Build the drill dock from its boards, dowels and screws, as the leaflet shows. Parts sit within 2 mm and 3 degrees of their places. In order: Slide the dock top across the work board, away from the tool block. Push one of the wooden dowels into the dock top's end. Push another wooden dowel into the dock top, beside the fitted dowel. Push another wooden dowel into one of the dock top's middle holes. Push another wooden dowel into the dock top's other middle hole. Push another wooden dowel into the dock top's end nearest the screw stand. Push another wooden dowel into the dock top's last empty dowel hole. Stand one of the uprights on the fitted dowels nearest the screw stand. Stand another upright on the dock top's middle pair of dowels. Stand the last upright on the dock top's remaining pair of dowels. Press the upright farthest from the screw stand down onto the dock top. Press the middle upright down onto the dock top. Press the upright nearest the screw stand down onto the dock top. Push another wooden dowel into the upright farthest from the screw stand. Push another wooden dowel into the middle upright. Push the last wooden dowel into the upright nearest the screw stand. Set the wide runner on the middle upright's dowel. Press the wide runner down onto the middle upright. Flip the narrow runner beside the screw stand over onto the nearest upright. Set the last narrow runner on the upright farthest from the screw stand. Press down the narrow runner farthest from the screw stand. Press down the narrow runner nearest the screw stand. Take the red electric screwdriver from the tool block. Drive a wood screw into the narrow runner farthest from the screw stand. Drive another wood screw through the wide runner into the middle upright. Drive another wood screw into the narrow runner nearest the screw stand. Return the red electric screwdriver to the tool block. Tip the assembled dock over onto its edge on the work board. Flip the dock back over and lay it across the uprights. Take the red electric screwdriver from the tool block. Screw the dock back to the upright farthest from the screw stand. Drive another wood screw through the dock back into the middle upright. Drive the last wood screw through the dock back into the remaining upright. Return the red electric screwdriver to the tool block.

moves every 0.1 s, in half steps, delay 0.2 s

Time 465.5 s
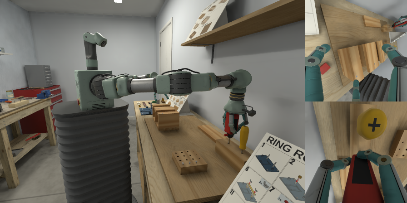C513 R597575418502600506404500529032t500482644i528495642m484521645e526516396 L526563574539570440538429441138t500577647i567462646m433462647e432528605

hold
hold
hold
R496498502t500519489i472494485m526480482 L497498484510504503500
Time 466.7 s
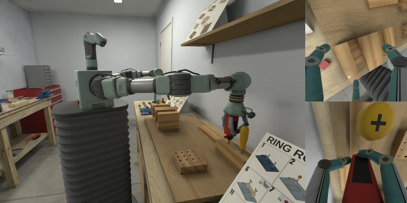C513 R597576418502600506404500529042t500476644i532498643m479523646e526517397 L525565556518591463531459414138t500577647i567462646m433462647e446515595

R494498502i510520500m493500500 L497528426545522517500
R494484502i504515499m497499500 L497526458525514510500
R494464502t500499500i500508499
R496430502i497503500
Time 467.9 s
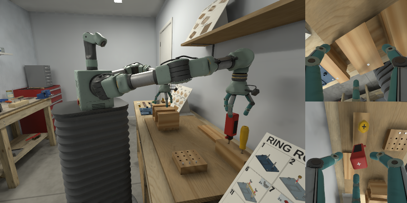C513 R597551418502600506404500529075t500455646i539523647m461523647e526503402 L525570537501600500515500401138t500577647i567462646m433462647e463503573

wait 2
R494496502
hold
L498506502
L500524502502498500500
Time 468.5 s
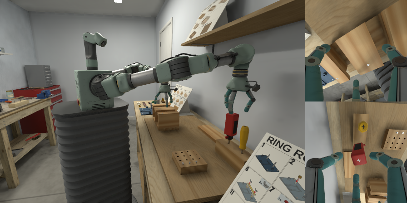C513 R597548418502600506404500529075t500455646i539523647m461523647e526501403 L525570537500600500515500401138t500577647i567462646m433462647e463503573

L502538504
L502544502
L500542502500498500500
L498538502
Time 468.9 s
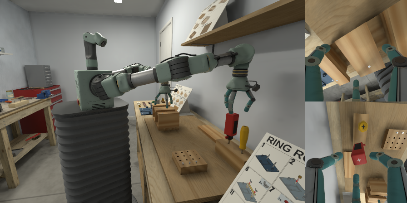C513 R597548418502600506404500529075t500455646i539523647m461523647e526501403 L525573537500600500515500401138t500577647i567462646m433462647e464505572

L496530502
L496518502
hold
hold
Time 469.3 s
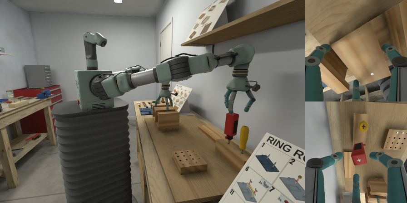C513 R597548418502600506404500529075t500455646i539523647m461523647e526501403 L525580537500600500516500401138t500577647i567462646m433462647e465509572

hold
L496498500
Lt500496500i496502500m503502500
Lt500495500i495503500m504502500
Li495503500m504502500
Lt500500499i495503500m504502500
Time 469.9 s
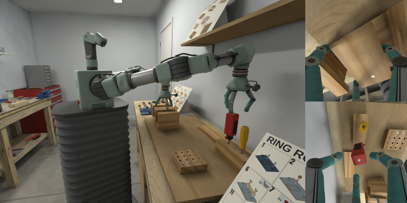C513 R597548418502600506404500529075t500455646i539523647m461523647e526501403 L525581538500600500516500401133t500575647i564463647m435463647e465510572

Lt500502500i495503500m504502500
Li495503500m503502500
Li495503500m503502499
Lt500501500i495503500m503502500
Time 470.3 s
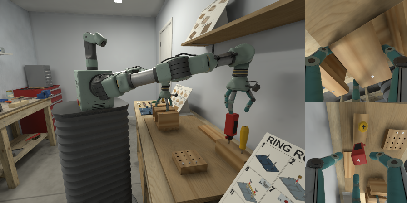C513 R597548418502600506404500529075t500455646i539523647m461523647e526501403 L525581537500600500516500401124t500575646i558467646m440465647e465510572

Li495503500m504502500
Li500500501m505503500
Li501500500
Lm504503500
Lm504504500
Lm505504500
hold
Lm505504500
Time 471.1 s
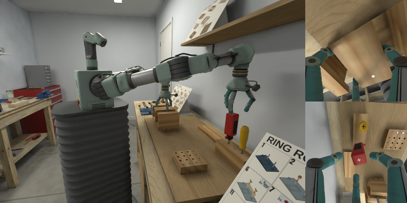C513 R597548418502600506404500529075t500455646i539523647m461523647e526501403 L525581538500600500516500401118t500576647i554468646m447468646e465510572

hold
Lm505505501
hold
hold
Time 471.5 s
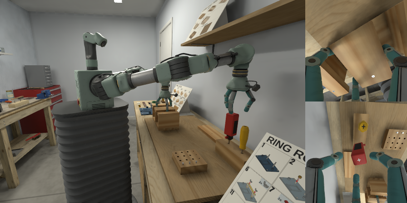C513 R597548418502600506404500529075t500455646i539523647m461523647e526501403 L525581538500600500516500401117t500576647i554468646m449468646e465510572

L496498500500500500500
hold
hold
Lm499502500
Lt500480501i483510500m515512499
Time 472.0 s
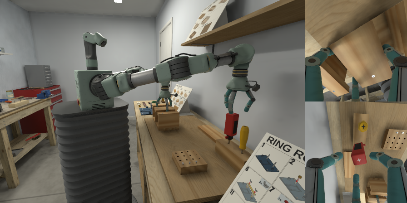C513 R597548418502600506404500529075t500455646i539523647m461523647e526501403 L525581538500600500516500401116t500576646i554468646m451469647e465510572

Lt500465501i466520496m532521494
Lt500456497i456527488m544529485
Lt500457497i467528489m534530487
Lt500458497i481529492m519531490
